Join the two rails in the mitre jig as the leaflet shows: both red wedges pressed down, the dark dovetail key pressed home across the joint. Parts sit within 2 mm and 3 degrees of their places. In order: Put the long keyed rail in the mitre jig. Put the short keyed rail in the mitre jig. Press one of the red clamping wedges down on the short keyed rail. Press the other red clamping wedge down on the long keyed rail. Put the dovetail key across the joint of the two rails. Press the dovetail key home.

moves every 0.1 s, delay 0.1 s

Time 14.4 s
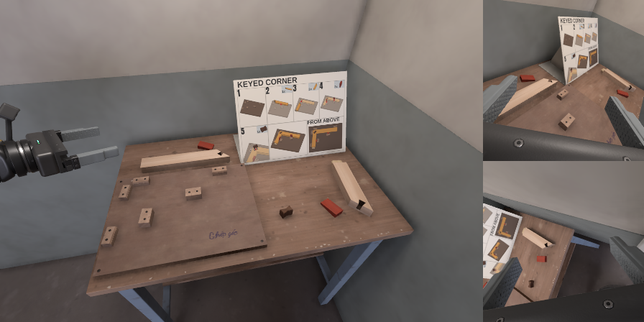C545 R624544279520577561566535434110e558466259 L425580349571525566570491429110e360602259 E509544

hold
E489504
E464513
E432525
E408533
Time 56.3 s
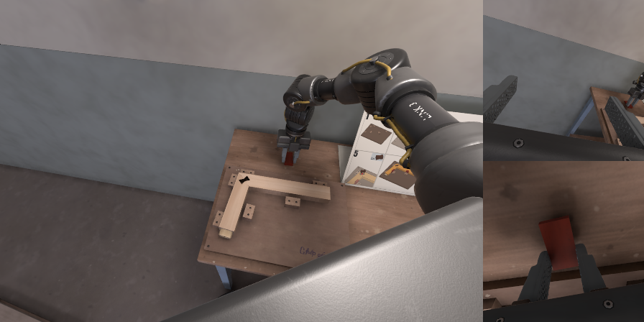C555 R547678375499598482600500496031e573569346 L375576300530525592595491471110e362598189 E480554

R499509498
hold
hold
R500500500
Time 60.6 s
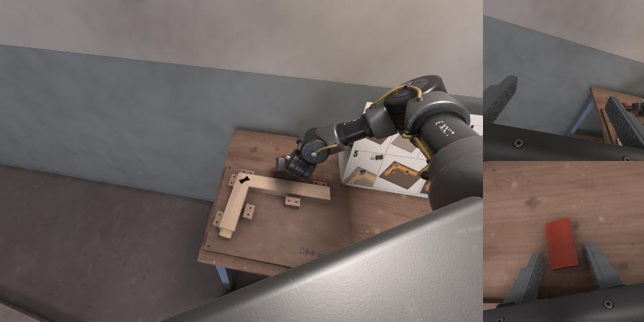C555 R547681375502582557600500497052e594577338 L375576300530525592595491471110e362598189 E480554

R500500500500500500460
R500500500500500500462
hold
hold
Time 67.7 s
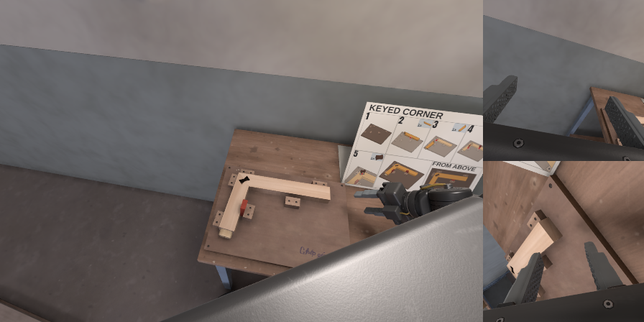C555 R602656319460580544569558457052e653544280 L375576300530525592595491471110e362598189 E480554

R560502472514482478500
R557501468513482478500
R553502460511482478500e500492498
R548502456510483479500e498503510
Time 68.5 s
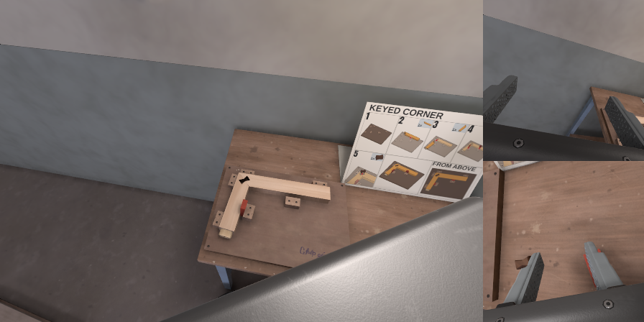C555 R639659283484583554599513509052e653550281 L375577300530525592595491471110e362598189 E480554

R516516462505491489500e499548488
R512519472503494492500e500536482
R509521481502496493500e501524479
R504523493
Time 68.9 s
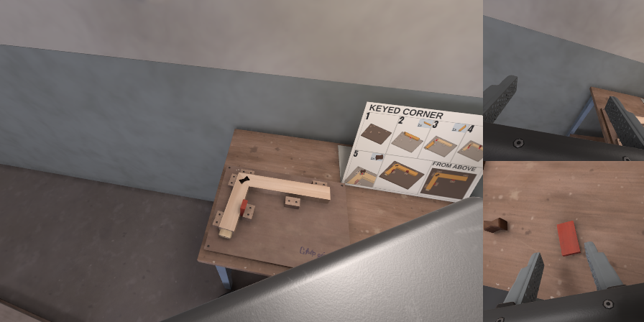C555 R644666273488582556598501519052e653565275 L375576300530525592595491471110e362598189 E480554

R502521498501500498500
R500513502500500499500
hold
hold
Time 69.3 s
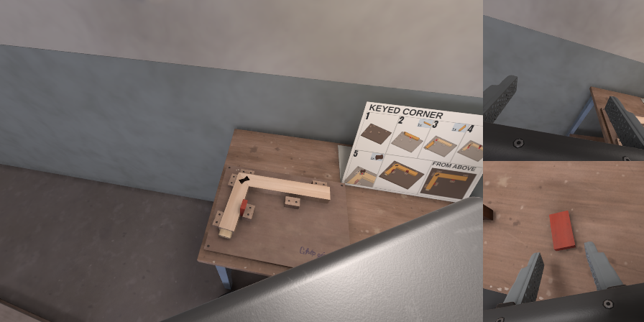C555 R644670273489582556598500519052e652568273 L375576300530525592595491471110e362598189 E480554

hold
R498512508
R497523516501501500500
R496526518
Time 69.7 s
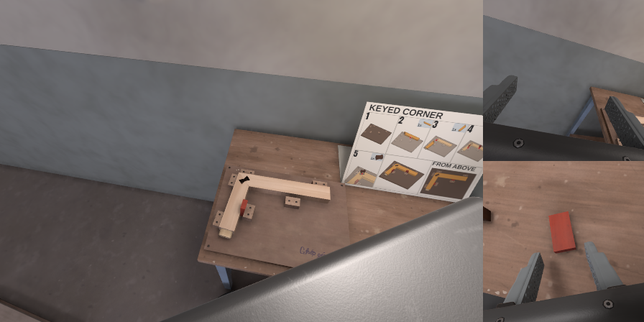C555 R643676277490581557598500518052e652571273 L375576300530525592595491471110e362598190 E480554

R498519514
R499511508
hold
hold
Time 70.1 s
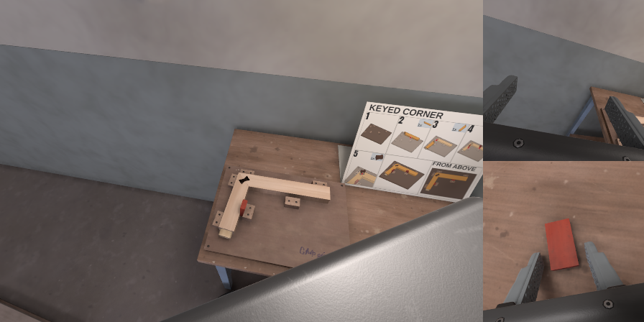C555 R643680280490581557598500518052e651573273 L375576300530525592595491471110e362598189 E480554

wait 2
R500500500500500500460
R500500500500500500460
R500500500500500500460
hold
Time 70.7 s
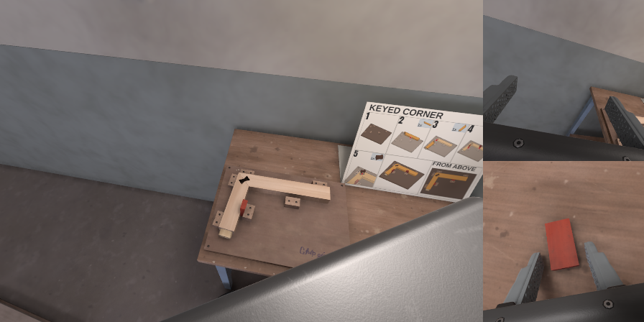C555 R643680280490582557598500518044e651573273 L375576300530525592595491471110e362598189 E480554

R500500500500500500464
hold
R500492500
R500479500
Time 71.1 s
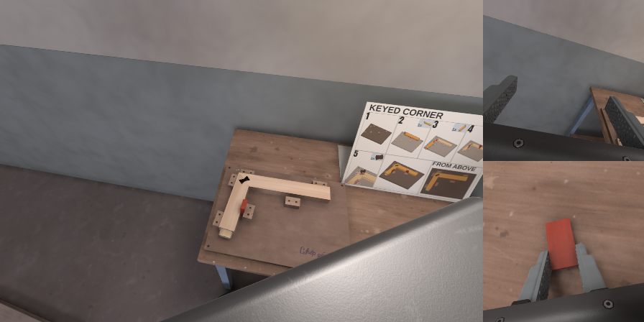C555 R643680280490582557598500518031e651573273 L375576300530525592595491471110e362598189 E480554

R498465504497500500500
R494454511494500501500
R487455523490501502500
R480465537486502503500
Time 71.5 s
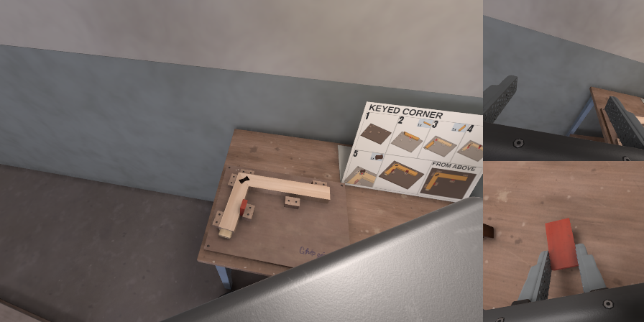C555 R641665283490585552599501517031e652553282 L375576300530525592595491471110e361598190 E480554

R474478546482503503500
R471487549480503503500
R468493546479503503500e487460516
R465496543478503502500e490478515
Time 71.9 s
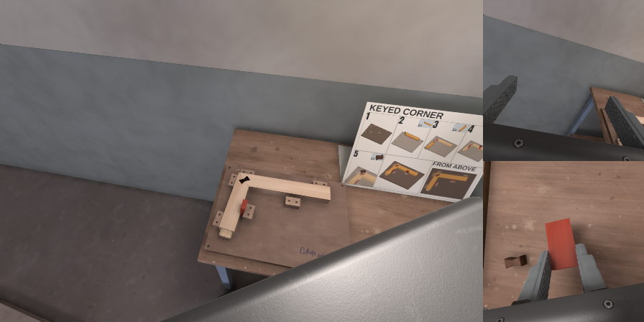C555 R631657301488594531599509512031e648529289 L375576300530525592595491471110e362598189 E480554

R463497539478503501500
R465496532480504501500
R466496527482504500500
R470497523485503500500
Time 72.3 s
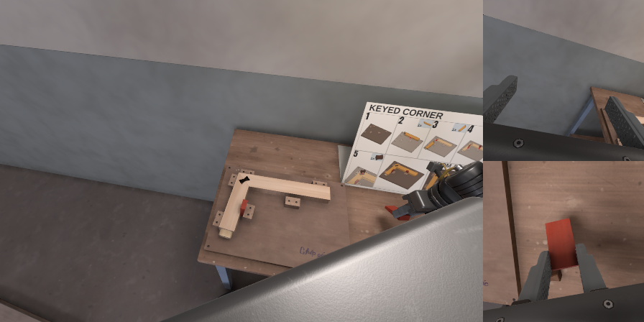C555 R616656315487599503599513504031e647534293 L375576300530525592595491471110e362598189 E480554

R476498517488503500500
R482498511491502500500
R484499508492502499500
R484499508492502499500
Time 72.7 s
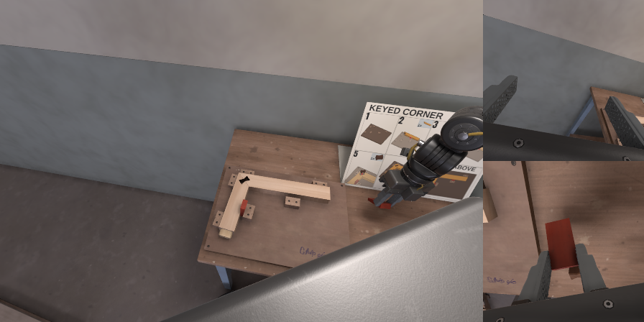C555 R606655322486598488599514498031e649557291 L375576300530525592595491471110e362598189 E480554

R483499508492501500500e487549509
R482499509493501500500e485528519
R482499509493501500500e485508526
R482499508493501500500e485499528
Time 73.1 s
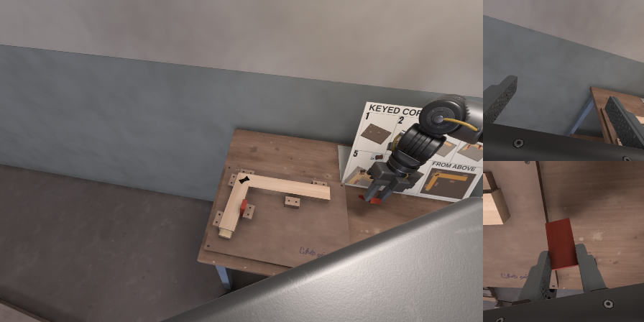C555 R598654325486596477599513494031e643569297 L375576300530525592595491471110e361597189 E480554

R482498507493501500500e484495529
R483498507493501499500e484495527
R483497508493501499500e482495528
R483498507493501500500e482496526
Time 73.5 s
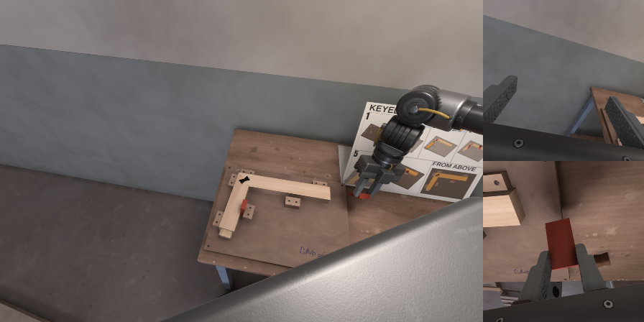C555 R592654328486594468599512492031e636568309 L375576300530525592595491471110e362598189 E480554

R481498507492502500500e480496526
R469497509488502499500e467496537
R454495512483503499500e449495551
R443493513481503498500e435494557
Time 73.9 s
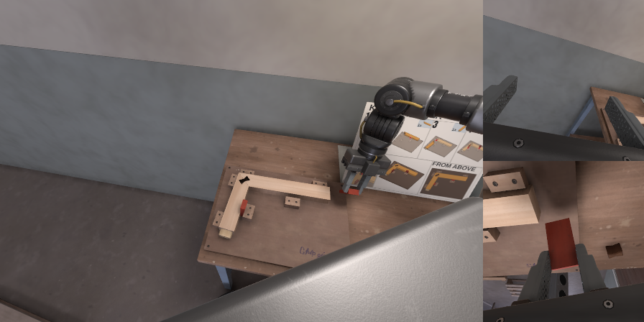C555 R581653332485588455599510488031e622566324 L375576300530525592595491471110e361598190 E480554

R440493510481502497500e430494549
R442495505483502497500e431495539
R448498502486502498500e436496529
R459504501490501499500e445498520
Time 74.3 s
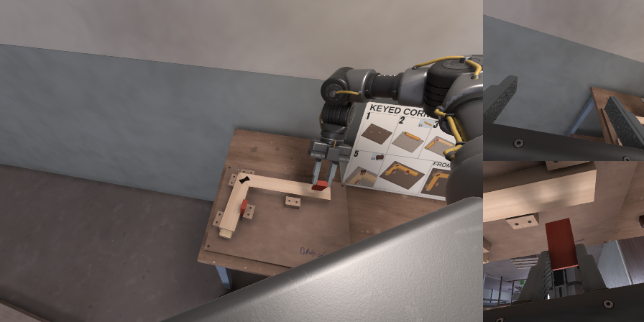C555 R558651335486574434598502482031e595564341 L375576300530525592595491471110e362598189 E480554

R468511501493501500500e454501514
R480516501e469504508
R491517501e483506504
R498513500500500500500
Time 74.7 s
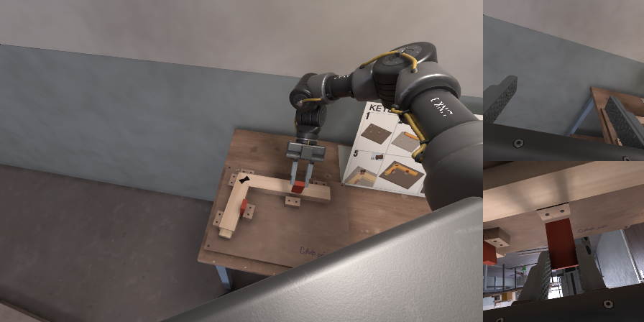C555 R546655335486568428598500481031e581565345 L375576300530525592595491471110e362598189 E480554

hold
hold
hold
hold
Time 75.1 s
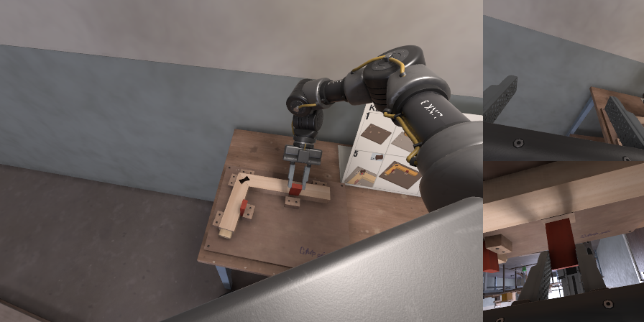C555 R546658336486568428598500481031e579566345 L375576300530525592595491471110e362598189 E480554

R500504500
R501509499
R501513499
R500513500
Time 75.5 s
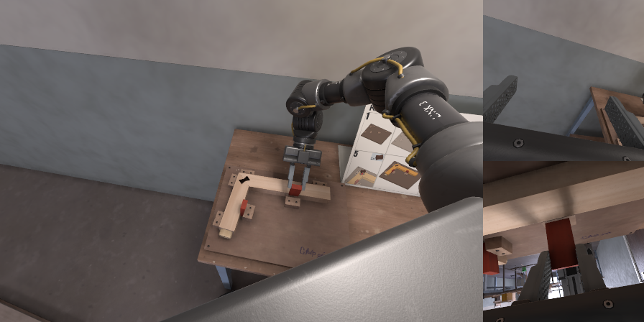C555 R546661335486568428598500481031e578568345 L375576300530525592595491471110e362598189 E480554

R500511501
R500509501
R500507500
R500505500
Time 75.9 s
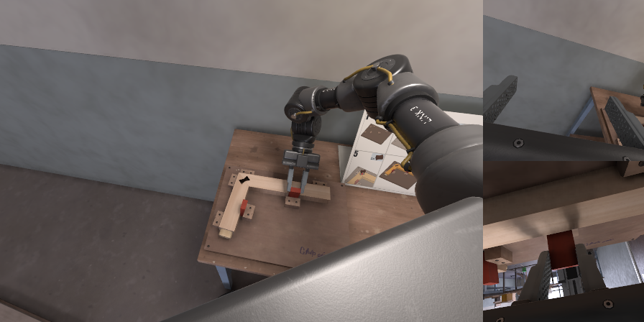C555 R546665336486568428598500481031e576571345 L375576300530525592595491471110e362598189 E480554

R500503500
R500502500
hold
hold
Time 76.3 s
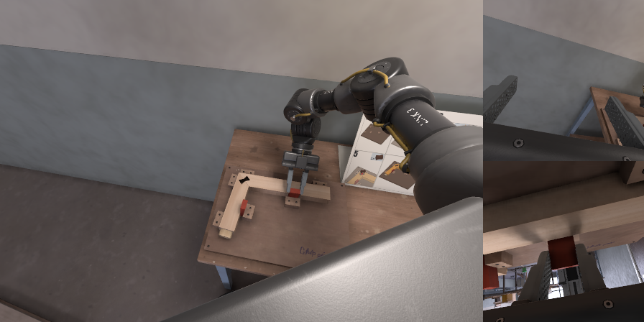C555 R546666336486568428598500481031e575572345 L375576300530525592595491471110e362598189 E480554

R500500500500500500523
hold
hold
hold
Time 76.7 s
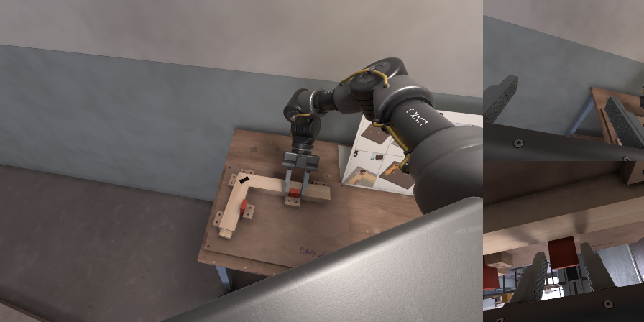C555 R546666336486568428598500481054e575572345 L375576300530525592595491471110e362598189 E480554

R500498500
R501484499
R506470497501500500500
R523469488504498500500
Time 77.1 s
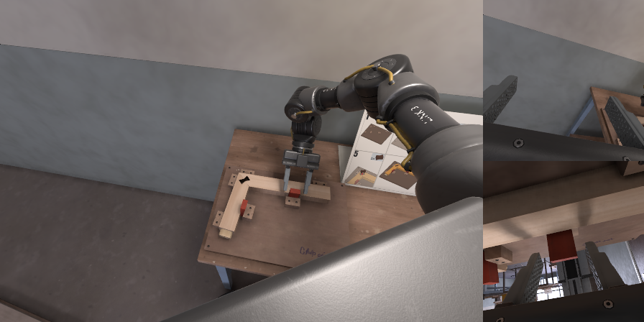C555 R547660335486569429598500481054e580567345 L375576300530525592595491471110e362598189 E480554

R542478477508496500500
R556490473511495501500
R562498475513494501500
R565503478514492500500
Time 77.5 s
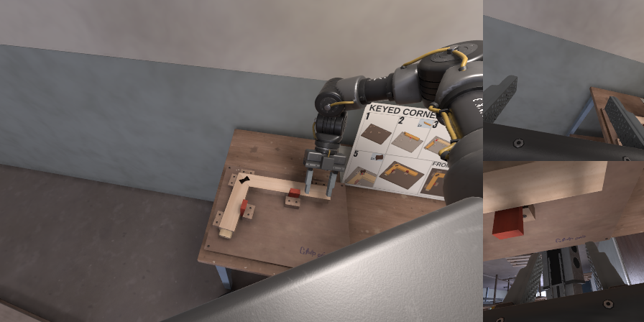C555 R567654326490578439599503488054e608559336 L375576300530525592595491471110e361598190 E480554

R563503480515492500500
R559503475515491499500e555485456
R555502466515491498500
R545503459513492499500
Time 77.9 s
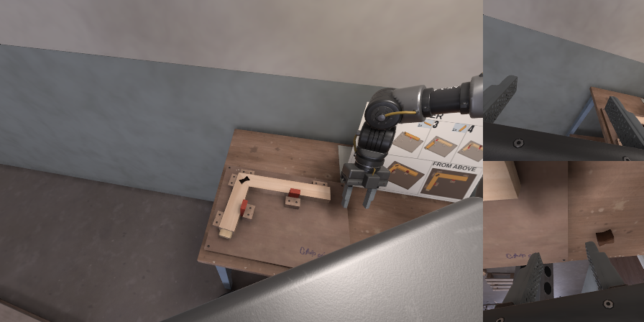C555 R592655315498590457600503501054e631553318 L375576300530525592595491471110e362598189 E480554

R536505456511493499500
R527511460509494498500
R520516468507496498500
R512520478504498499500
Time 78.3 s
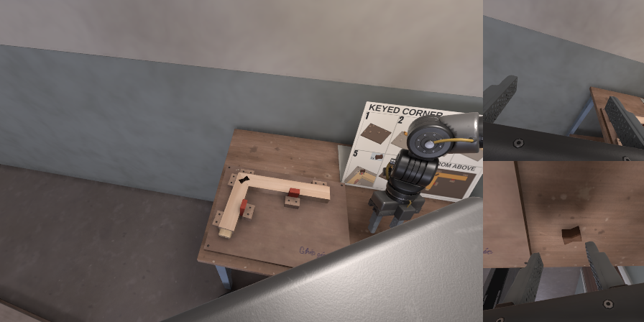C555 R605661298503595470599500510054e644554301 L375576300530525592595491471110e362598190 E480554

R506520487502499500500e503507493
R503513494
R502505497
hold
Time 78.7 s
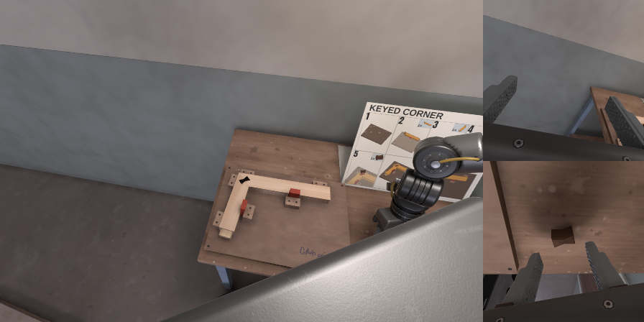C555 R606666295503596471599500511054e644556299 L375576300530525592595491471110e362598189 E480554

hold
R500514495500501500500
R500528491
R501531490499501500500
